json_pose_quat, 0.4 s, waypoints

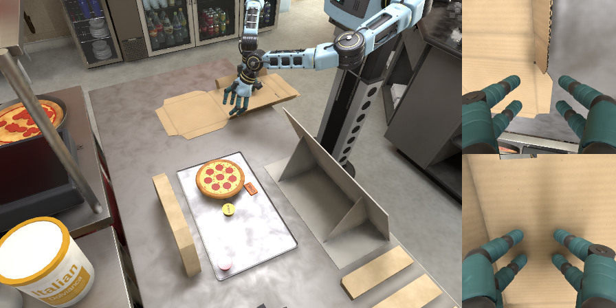R 457 -153 18, 0 0 -100, 1 100 0, 36, tips 19 -27 132, 19 26 131, -19 25 131, -19 -24 131. L 629 29 82, 37 -14 -92, 1 99 -14, 46, tips 19 31 131, 19 -31 131, -19 -31 131, -19 31 131. Base. Camera 1046 867 811, -30 -61 -73, -90 44 0
{"right": {"position": [0.457, -0.153, 0.018], "rotation": [0.001, 0.004, 1.000, -0.001], "gripper": 0.036, "thumb": [0.019, -0.027, 0.132], "index": [0.019, 0.026, 0.131], "middle": [-0.019, 0.025, 0.131], "ring": [-0.019, -0.024, 0.131]}, "left": {"position": [0.629, 0.029, 0.082], "rotation": [0.190, -0.007, 0.979, -0.072], "gripper": 0.046, "thumb": [0.019, 0.031, 0.131], "index": [0.019, -0.031, 0.131], "middle": [-0.019, -0.031, 0.131], "ring": [-0.019, 0.031, 0.131]}, "base": [0.000, 0.000, 0.000]}

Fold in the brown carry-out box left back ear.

{"right": {"position": [0.455, -0.155, 0.009], "rotation": [0.002, 0.003, 1.000, 0.002], "gripper": 0.021, "thumb": [0.019, -0.024, 0.132], "index": [0.019, 0.024, 0.131], "middle": [-0.019, 0.023, 0.131]}, "left": {"position": [0.633, -0.011, 0.043], "rotation": [0.190, -0.007, 0.979, -0.071], "gripper": 0.045, "index": [0.019, -0.030, 0.131]}}
